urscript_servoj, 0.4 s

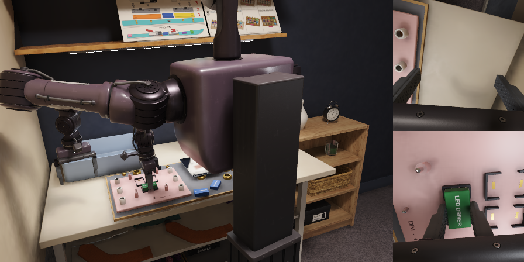R joints 80 -16 -113 52 -68 4 78, 468 118 827, 0 0 -100, 99 -13 0, 33. L joints 114 64 -131 98 -69 7 122, 464 381 942, 1 0 -100, 0 100 0, 110. Torso joints 773. Base. Camera -625 459 1459, 83 -44 -34, -48 -88 -4
servoj([1.3926, -0.2848, -1.9681, 0.9020, -1.1908, 0.0740, 1.3686]) # right
rq_move(180) # right
servoj([1.9923, 1.1089, -2.2821, 1.7169, -1.2105, 0.1307, 2.1376]) # left
rq_move(0) # left
set_torso([0.773])
set_base([0.000, 0.000, 0.0000])

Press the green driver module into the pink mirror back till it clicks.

servoj([1.3482, -0.3149, -2.0004, 0.8260, -1.1609, 0.0808, 1.3366]) # right
rq_move(255) # right
servoj([1.9870, 1.1000, -2.2822, 1.7021, -1.2077, 0.1385, 2.1324]) # left
set_torso([0.772])
set_base([0.000, 0.000, 0.0001])
